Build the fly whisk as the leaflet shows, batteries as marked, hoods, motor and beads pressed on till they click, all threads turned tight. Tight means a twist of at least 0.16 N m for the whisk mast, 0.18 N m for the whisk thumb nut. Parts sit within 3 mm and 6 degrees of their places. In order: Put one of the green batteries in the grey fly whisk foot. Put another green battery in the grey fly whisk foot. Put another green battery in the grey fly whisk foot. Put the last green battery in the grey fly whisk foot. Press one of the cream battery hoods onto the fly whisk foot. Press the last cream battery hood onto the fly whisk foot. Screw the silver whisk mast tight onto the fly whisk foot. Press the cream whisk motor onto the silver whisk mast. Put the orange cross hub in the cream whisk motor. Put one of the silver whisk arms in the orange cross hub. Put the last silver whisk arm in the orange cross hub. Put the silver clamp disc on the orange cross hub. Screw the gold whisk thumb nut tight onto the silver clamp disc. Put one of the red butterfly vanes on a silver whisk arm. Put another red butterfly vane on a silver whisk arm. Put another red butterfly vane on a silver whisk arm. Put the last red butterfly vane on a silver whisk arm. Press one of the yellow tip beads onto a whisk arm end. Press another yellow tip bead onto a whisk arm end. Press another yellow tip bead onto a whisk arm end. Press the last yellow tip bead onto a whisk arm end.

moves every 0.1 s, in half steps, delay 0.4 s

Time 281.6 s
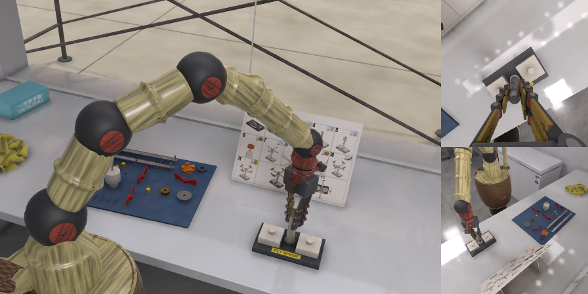C533 R568747524499600501562501422023e494612484

hold
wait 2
R499496498500492500500
R499496498500452500500
R499496498500408498500
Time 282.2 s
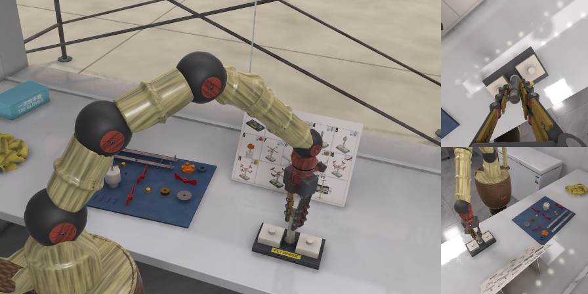C533 R568747524499600501562501422029e494612484

R498496500500386498500
R496496499500382500500
R496494499500382500500
R499496498500384500500
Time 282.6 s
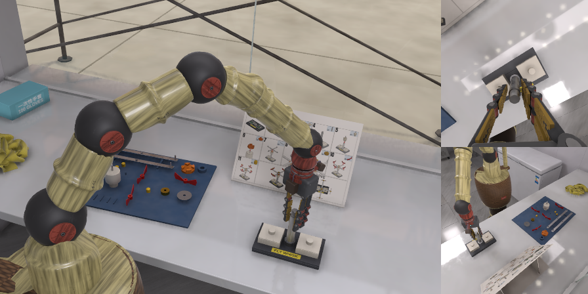C533 R568747524499600501572501431034e494612484

R497496497500384500500
R496496499500382500500
R496496499500382500500
R498496500500382500500
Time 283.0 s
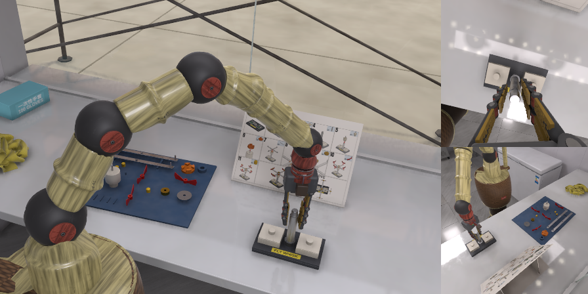C533 R568747524499600500600501508034e494612484

R499496498500382500500
R499496498500382498500
R499496498500382498500
R498496500498384500500
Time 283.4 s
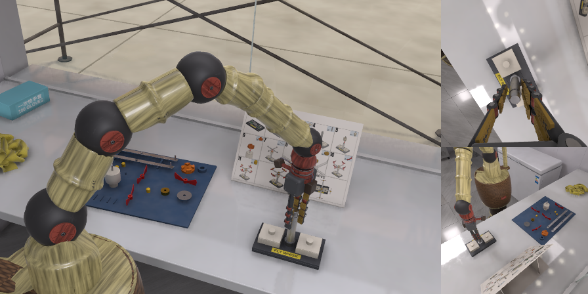C533 R567747524499600499560501580034e494612484

R498496500498384500500
R498496500500382500500
R499496498500382500500
R499496498500382498500
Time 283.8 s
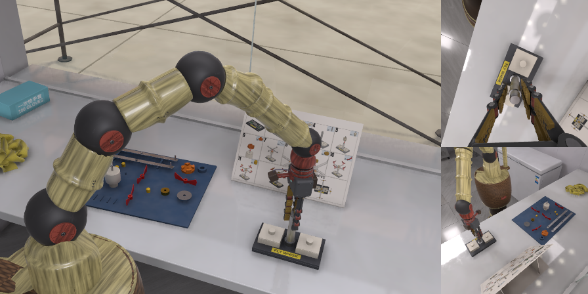C533 R568747524500600499478501598034e494612484

R498496500500382498500
R498494500500382500500
R496496499500382500500
R496498499500390500478
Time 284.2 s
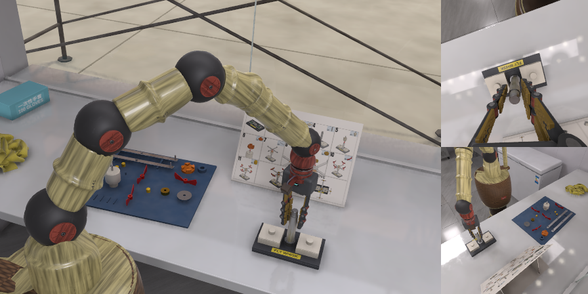C533 R568747524501600499412501548034e494612484

R498496500500430500500
hold
Re509496506
R496496499500500498500
